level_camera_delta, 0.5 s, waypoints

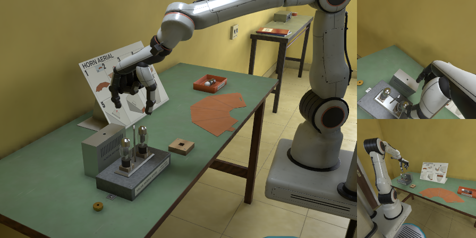R -129 442 1012, -1 100 -3, -92 0 38, 54, tips 22 15 177, 21 119 178, 9 62 104, -14 56 91, -30 54 82. Camera 667, 1 43 90, 100 -2 0

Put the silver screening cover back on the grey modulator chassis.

R404544511503509498501t500499500i500501500m500500500r500501504l500501503
